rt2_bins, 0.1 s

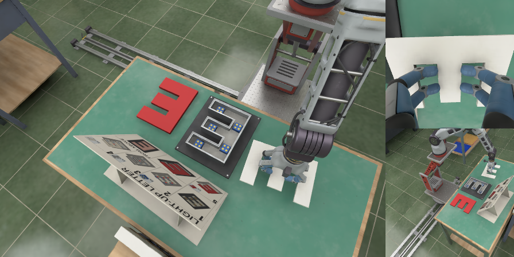R 702 156 73, 0 0 -100, -13 99 0, 38, tips 18 -27 131, 18 27 130, -18 27 130, -18 -27 130. Base. Camera 995 70 801, -35 -29 -89, -52 85 -7

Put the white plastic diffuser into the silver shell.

0 125 114 128 127 128 102 208 128 128 128 128 128 128 128 128 128 128 128 128 128 128 128
